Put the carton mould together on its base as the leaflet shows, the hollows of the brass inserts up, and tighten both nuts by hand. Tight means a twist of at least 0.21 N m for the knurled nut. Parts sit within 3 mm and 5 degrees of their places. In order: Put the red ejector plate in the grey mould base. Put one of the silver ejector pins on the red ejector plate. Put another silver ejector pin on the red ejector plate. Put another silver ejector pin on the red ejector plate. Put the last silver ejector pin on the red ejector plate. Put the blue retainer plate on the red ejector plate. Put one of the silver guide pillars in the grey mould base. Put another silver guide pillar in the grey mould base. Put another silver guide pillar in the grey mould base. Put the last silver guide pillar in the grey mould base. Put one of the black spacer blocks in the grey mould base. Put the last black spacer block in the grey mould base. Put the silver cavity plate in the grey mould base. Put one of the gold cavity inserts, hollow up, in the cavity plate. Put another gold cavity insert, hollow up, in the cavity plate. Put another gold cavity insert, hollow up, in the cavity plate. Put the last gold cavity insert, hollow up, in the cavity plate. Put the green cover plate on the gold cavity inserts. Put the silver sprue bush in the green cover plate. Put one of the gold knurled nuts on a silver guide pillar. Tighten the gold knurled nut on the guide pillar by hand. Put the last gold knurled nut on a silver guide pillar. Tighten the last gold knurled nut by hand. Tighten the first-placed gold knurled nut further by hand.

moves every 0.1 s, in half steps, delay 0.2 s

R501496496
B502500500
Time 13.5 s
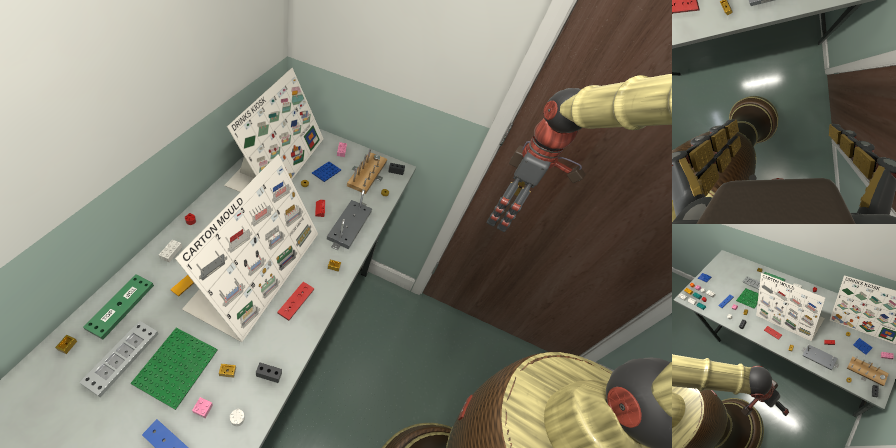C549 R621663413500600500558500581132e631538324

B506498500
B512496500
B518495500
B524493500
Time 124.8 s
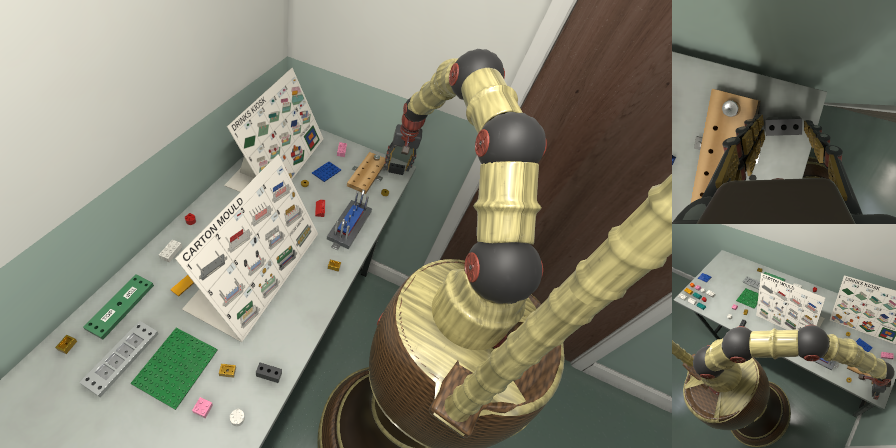C549 R586738537503599517599500483065e587599447

hold
hold
hold
R501496496500500500460
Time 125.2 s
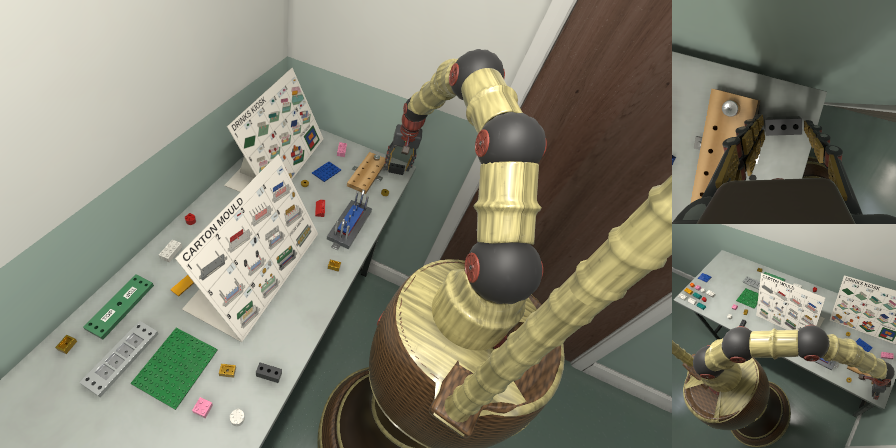C549 R586739537503599517599500483064e587599447

R501496496500500500490
R501496496500500500490
R500496498500500500490
hold
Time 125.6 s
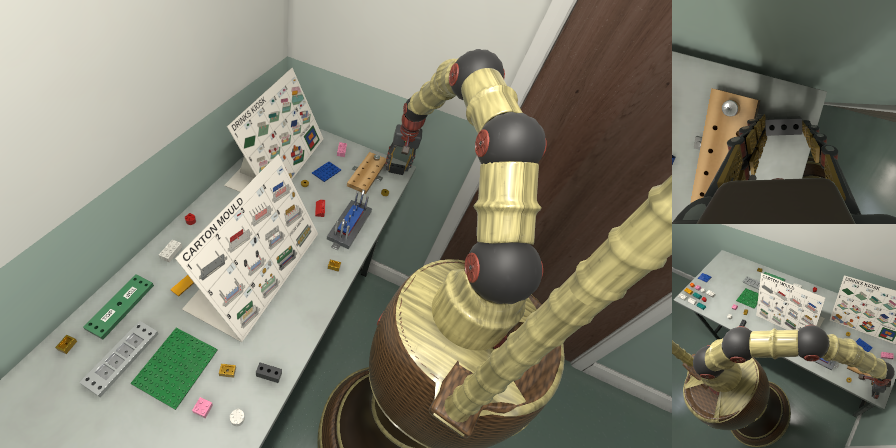C549 R586738537503599516599500483058e587599447

hold
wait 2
R499472496
R498444493502502500500
R491412487502504500500
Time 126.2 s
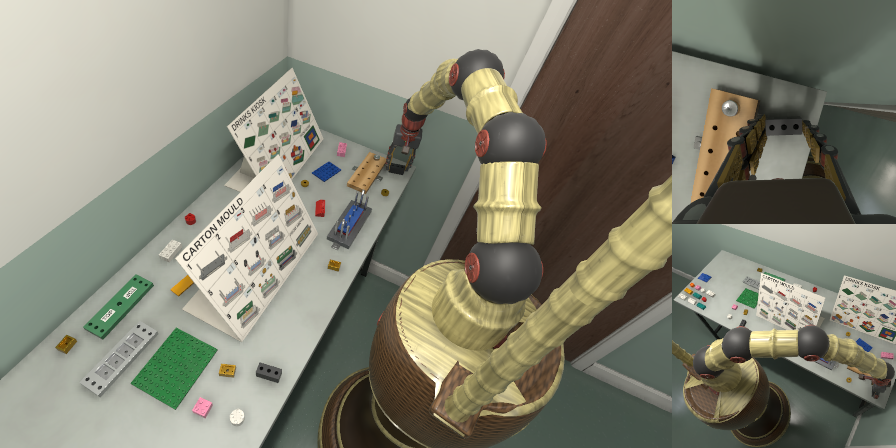C549 R586738537503599516599500483057e587600447

R484398473500508500500
R473396458498510500500
R463408441498512500500
R452428428498512500500
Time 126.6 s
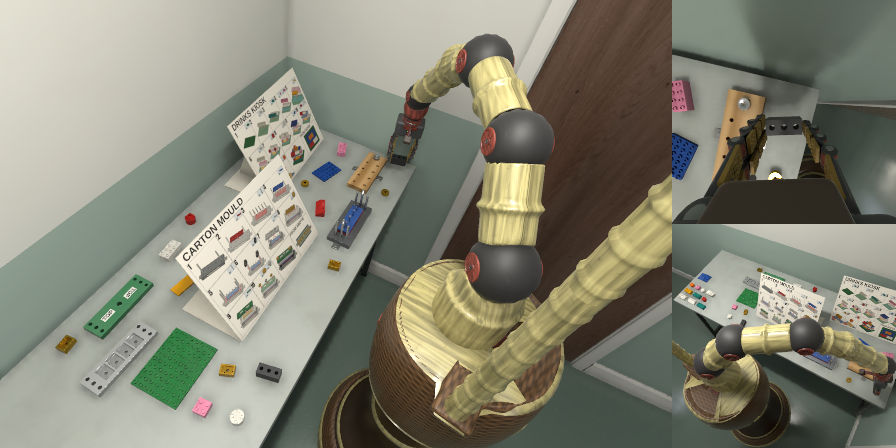C549 R584723535503598518598500480057e586587441

R444446418498512500500
R438466411498512500500
R435482406498512501500
R435492406498512501500
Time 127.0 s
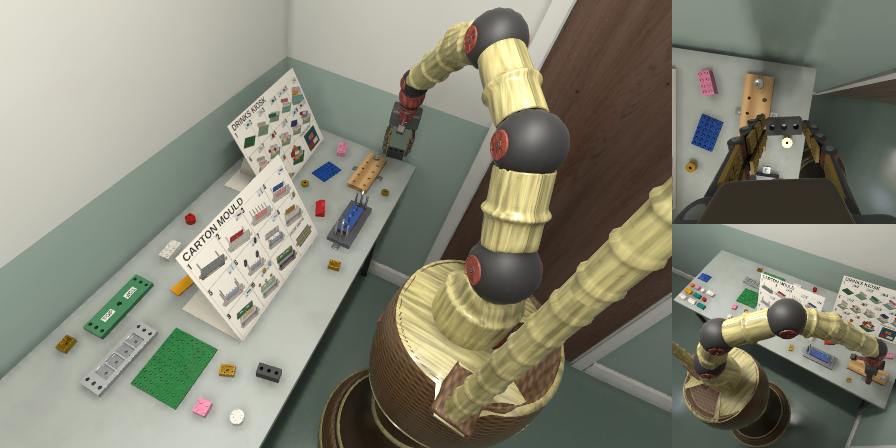C549 R574708521505598517596500471058e581572428

R435496406498512501500
R435500404498512500500
R437502406498512500500
R444506416498510501500
